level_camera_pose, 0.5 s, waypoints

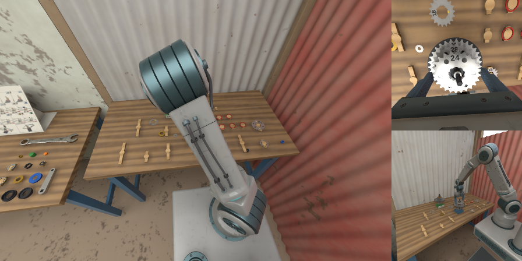R -10 585 492, 9 100 2, 99 -9 13, 100. Base. Head -7 52. Camera 730, 0 79 61, 100 0 0
R497646373509600502599491513100 B500500500 E500500

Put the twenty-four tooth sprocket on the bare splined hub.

R498647374506600502599494514087
